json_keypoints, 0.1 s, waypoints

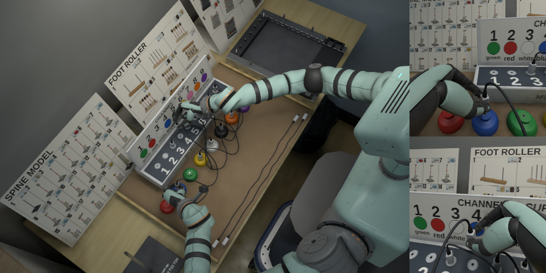R 626 43 140, 18 71 -69, 98 -19 6, 2, tips 11 29 104, 13 49 105, 5 38 54. L 520 210 79, 33 -60 -73, -90 -42 -6, 2, tips 12 -28 104, 13 -48 106, 5 -37 53. Base. Camera 161 461 1273, 29 -34 -90, -83 -56 -5
{"right": {"points": [604.9, -41.5, 222.6, 615.4, 45.3, 139.8, 636.9, 41.1, 141.0], "thumb": [11.4, 29.0, 103.8], "index": [13.2, 49.4, 104.8], "middle": [5.2, 37.7, 53.6]}, "left": {"points": [480.3, 281.4, 166.7, 510.0, 204.9, 78.4, 530.0, 214.3, 79.7], "thumb": [11.9, -27.9, 104.5], "index": [13.3, -47.7, 105.7], "middle": [5.4, -37.5, 53.1]}, "base": [0.0, 0.0, 0.000]}

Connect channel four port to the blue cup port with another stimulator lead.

{"right": {"points": [607.0, -40.9, 216.4, 618.0, 45.5, 133.2, 637.9, 41.6, 134.3], "thumb": [12.3, 34.9, 102.1], "index": [13.8, 43.7, 102.9], "middle": [5.2, 37.7, 53.8]}, "left": {"points": [480.8, 282.2, 166.3, 510.9, 205.5, 78.5, 529.1, 213.8, 79.7], "thumb": [13.0, -36.7, 101.9], "index": [14.4, -39.2, 102.8], "middle": [5.4, -37.7, 53.6]}, "base": [0.3, -0.2, 0.000]}
